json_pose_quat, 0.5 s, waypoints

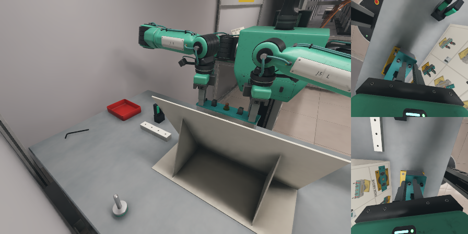R 451 -165 152, -1 0 -100, -97 -26 1, 19. L 452 31 152, 0 0 -100, 94 34 0, 19. Base. Camera 992 121 474, -66 -51 -55, -60 80 -2
{"right": {"position": [0.451, -0.165, 0.152], "rotation": [0.003, 0.793, -0.609, -0.001], "gripper": 0.019}, "left": {"position": [0.452, 0.031, 0.152], "rotation": [0.000, 0.572, 0.820, 0.000], "gripper": 0.019}, "base": [0.000, 0.000, 0.000]}

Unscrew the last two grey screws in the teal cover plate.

{"right": {"position": [0.450, -0.165, 0.152], "rotation": [0.003, 0.850, -0.527, -0.002], "gripper": 0.000}, "left": {"rotation": [-0.001, 0.488, 0.873, 0.000], "gripper": 0.000}}
